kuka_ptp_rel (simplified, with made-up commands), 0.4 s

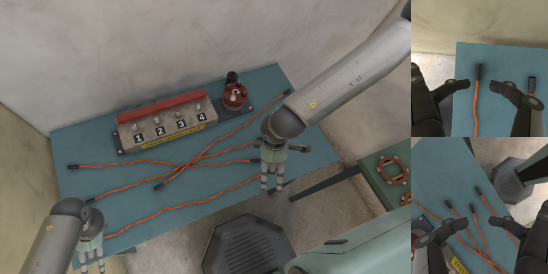R joints 118 -2 -127 117 -57 20 51, 370 -52 184, -8 -25 -97, -87 50 -6, 31, tips 0 -27 129, 23 103 129, 0 22 130, -23 103 129. L joints 82 82 -113 103 -68 -28 -68, 362 583 63, -2 36 -93, 100 0 -2, 30, tips 0 25 129, 23 -101 130, 0 -22 131, -23 -101 130. Torso joints 834. Base. Camera 223 284 927, 36 -20 -91, -37 -93 5

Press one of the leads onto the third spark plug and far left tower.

R: PTP_REL {A1 -5.74, A2 -1.71, A3 -4.47, A4 -0.60, A5 -0.38, A6 -6.12, A7 -10.78}
R: GRIP(28.7)
R: SET_thumb({thumb_x 0.0, thumb_y 3.3, thumb_z -0.5})
L: PTP_REL {A1 -0.71, A2 -0.36, A3 -0.31, A4 -1.08, A5 1.37, A6 0.11, A7 -0.81}
L: GRIP(28.1)
